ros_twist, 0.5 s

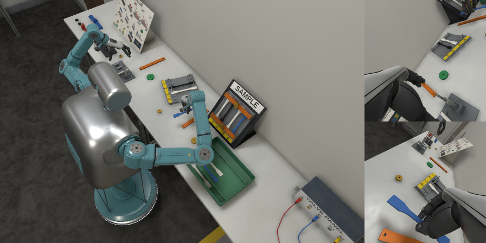R 496 -83 90, -2 -10 -99, 24 97 -10, 7, tips 15 36 125, 21 57 125, 4 59 125. L 369 439 172, 0 0 -100, -94 34 0, 96, tips 15 12 123, 21 -106 124, 4 -106 125. Base. Camera -36 -774 1281, 33 45 -83, 81 -59 0

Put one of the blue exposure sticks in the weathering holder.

right_twist: {linear: {x: 0.129, y: 0.190, z: -0.036}, angular: {x: 0.06, y: -0.02, z: -0.14}}
right_gripper: {position: 0.000}
right_thumb: {thumb_x: 0.000, thumb_y: 0.000, thumb_z: 0.000}
right_index: {index_x: 0.000, index_y: 0.000, index_z: 0.000}
right_middle: {middle_x: 0.000, middle_y: 0.000, middle_z: 0.000}
left_twist: {linear: {x: 0.000, y: 0.000, z: 0.000}, angular: {x: 0.00, y: 0.00, z: 0.00}}
left_gripper: {position: 0.096}
left_thumb: {thumb_x: 0.000, thumb_y: 0.000, thumb_z: 0.000}
left_index: {index_x: 0.000, index_y: 0.000, index_z: 0.000}
left_middle: {middle_x: 0.000, middle_y: 0.000, middle_z: 0.000}
cmd_vel: {linear: {x: 0.000, y: 0.000}, angular: {z: 0.000}}
